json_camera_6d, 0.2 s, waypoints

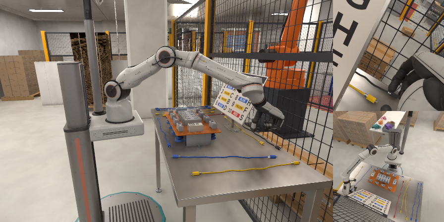R 498 106 1029, -1 90 44, 98 -8 19, 16, tips 24 40 155, 24 93 157, 9 62 105, -14 57 94, -30 56 85. Base. Camera 1368, -1 -96 -28
{"arm": {"position": [0.498, 0.106, 1.029], "rotation": [-0.209, -0.435, 0.876, 0.978, -0.084, 0.192], "gripper": 0.016, "thumb": [0.024, 0.040, 0.155], "index": [0.024, 0.093, 0.157], "middle": [0.009, 0.062, 0.105], "ring": [-0.014, 0.057, 0.094], "little": [-0.030, 0.056, 0.085]}, "base": [0.000, 0.000, 0.000]}

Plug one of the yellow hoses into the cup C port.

{"arm": {"position": [0.518, 0.134, 1.043], "rotation": [-0.164, -0.431, 0.887, 0.987, -0.070, 0.148], "gripper": 0.016, "thumb": [0.024, 0.040, 0.155], "index": [0.024, 0.093, 0.157], "middle": [0.009, 0.061, 0.105], "ring": [-0.014, 0.057, 0.094], "little": [-0.030, 0.056, 0.085]}, "base": [0.001, 0.000, 0.001]}
